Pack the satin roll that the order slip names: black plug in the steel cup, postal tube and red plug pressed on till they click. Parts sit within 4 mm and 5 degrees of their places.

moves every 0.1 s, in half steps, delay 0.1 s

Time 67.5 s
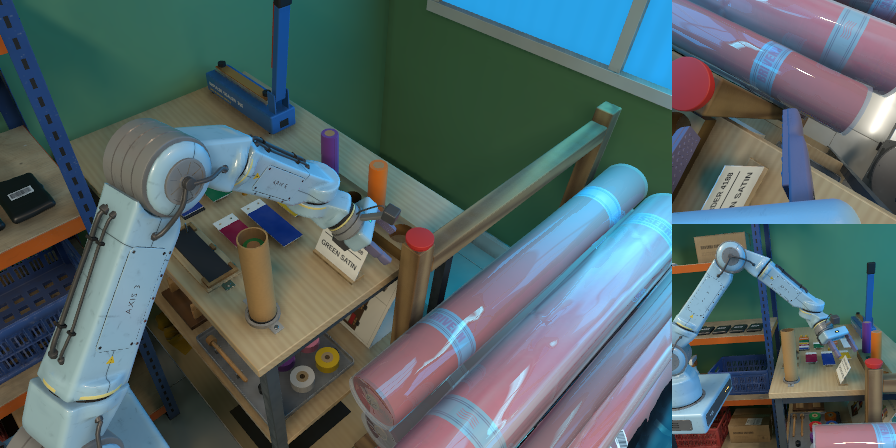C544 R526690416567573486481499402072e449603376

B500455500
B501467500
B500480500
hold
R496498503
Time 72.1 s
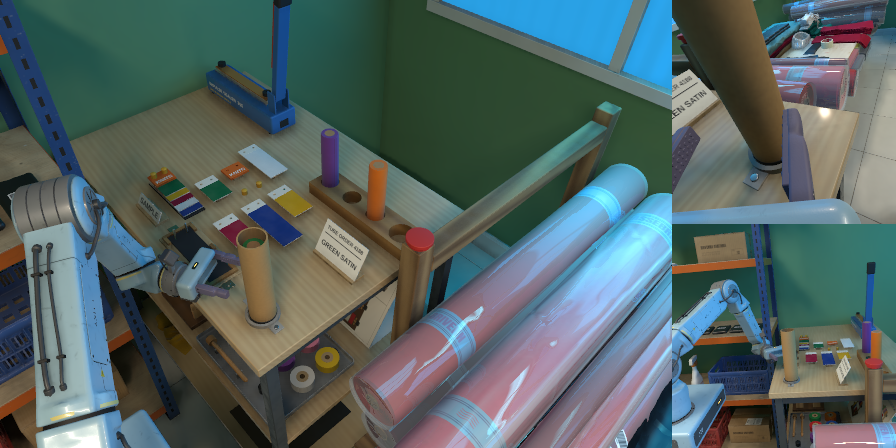C544 R451707415595500468468500405072e401635394

R554502485
R551500487
R537500494
R522500500
R511500502
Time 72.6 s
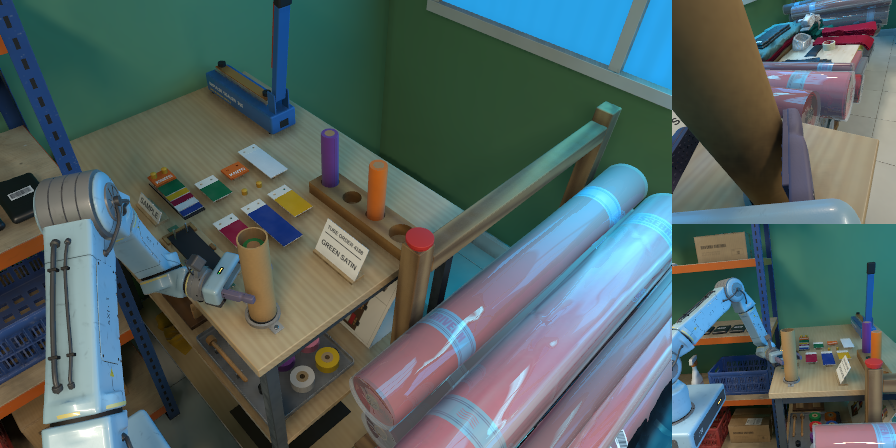C544 R463707412595500468468500405072e408634395

hold
hold
R500500500500500500460
R500500500500500500460
R500500500500500500460
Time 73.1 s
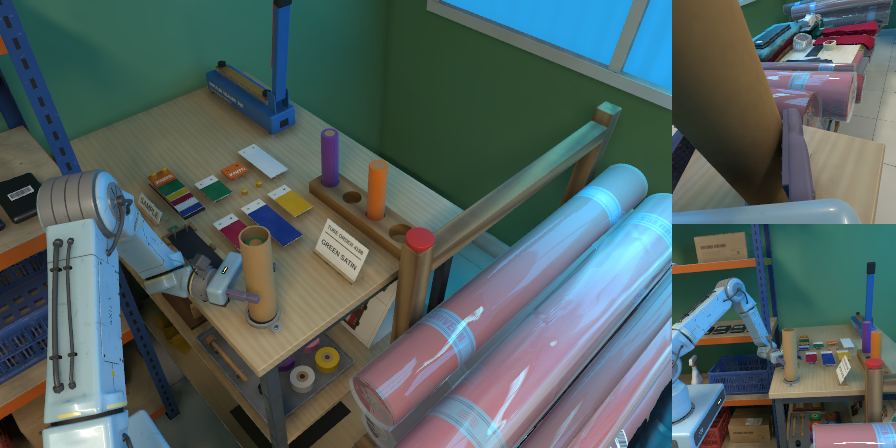C544 R464707412595500468468500405071e409634395

R500500500500500500460
R500500500500500500490
R500500500500500500490
R500500500500500500490
hold
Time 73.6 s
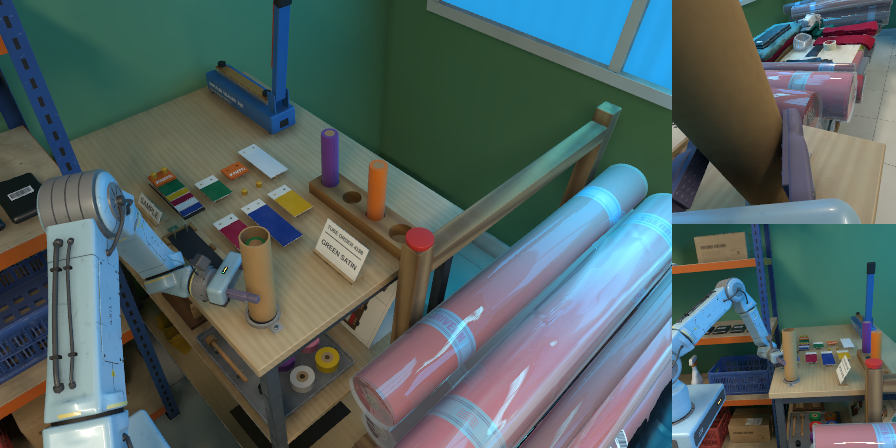C544 R464707412595500468468501405055e409634395

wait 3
R500490500
R500482500502500502500
R499484496509504505500
R501492494517506507500
R501498494524508510500
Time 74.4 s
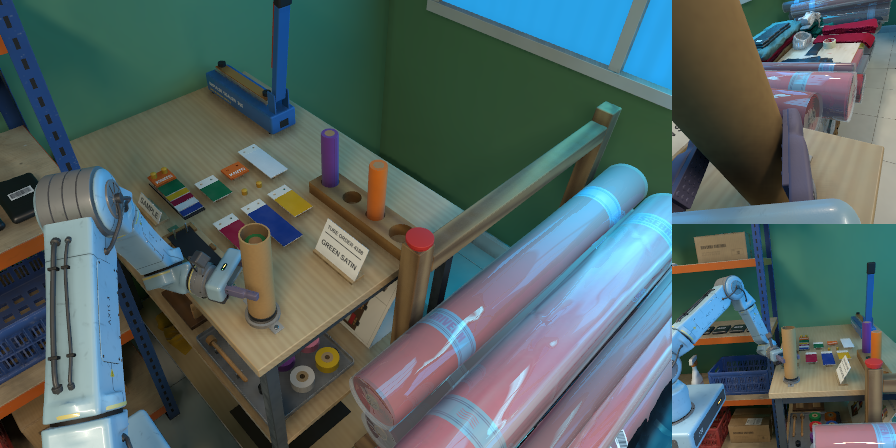C544 R464705412594502467467503406054e410631394

R501502492531510513500
R502506489533512515500
R500506490533510515500
R501508492533510515500
R501510492531510517500e545470480
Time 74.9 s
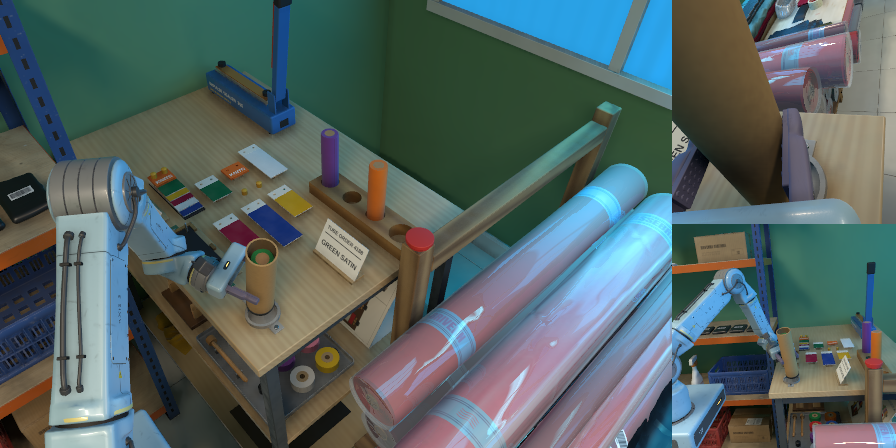C544 R464706409589523462457523413054e418623390

R501512492532510519500
R499512494532510519500
R499514496533510517500
R499516496531508517500
R499516496532508519500
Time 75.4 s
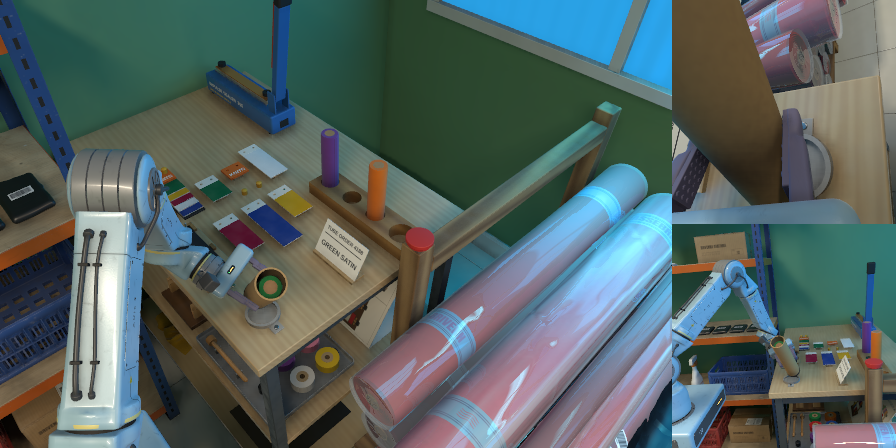C544 R464709408580548465444540428054e429615384

R497518496532508521500
R498520498530506521500
R498520500532504521500
R498522502532504519500
R497526505534504519500
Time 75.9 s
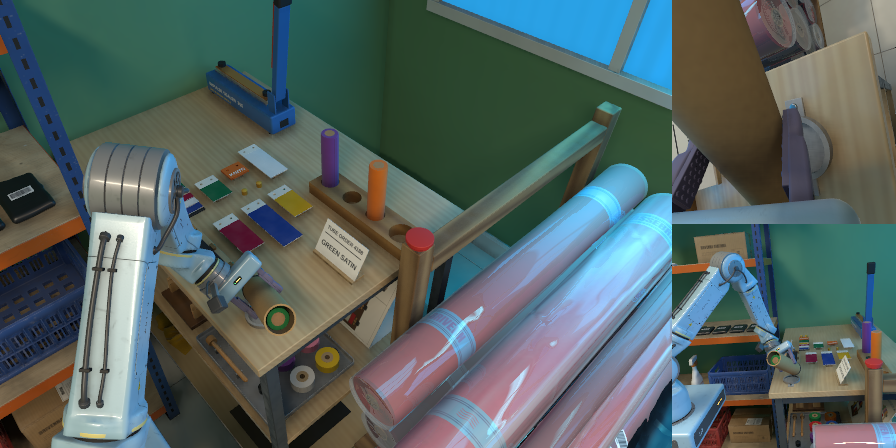C544 R464715407567571478432548445054e438609378

R497528507533502517500
R497526507533502517500
R497524507531502515500
R499522504529500513500
R496516503520500511500
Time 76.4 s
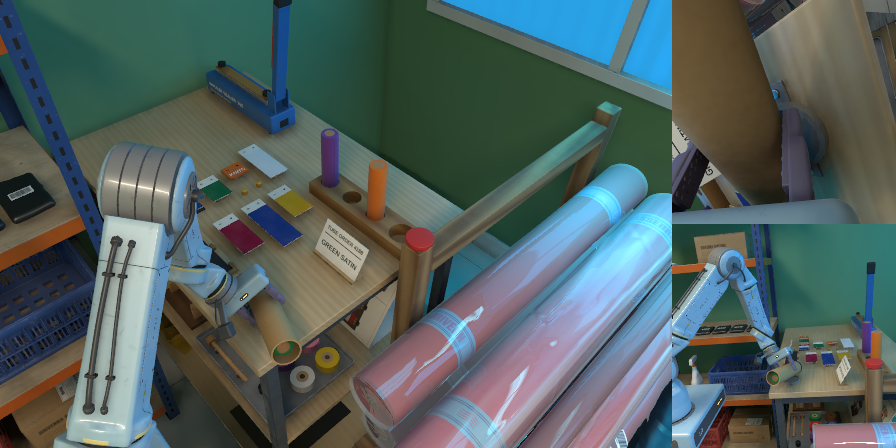C544 R463722409554584500422550462054e444607374

R498510502511502506500
R498504502507500503500
R500502500
hold
hold
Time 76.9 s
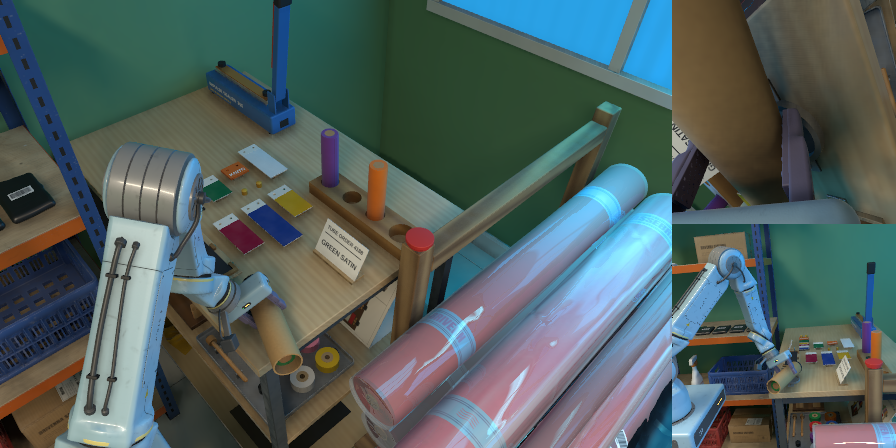C544 R462724409550586510420550468054e446606373

hold
hold
R500502502
R500504502
hold
R498500500
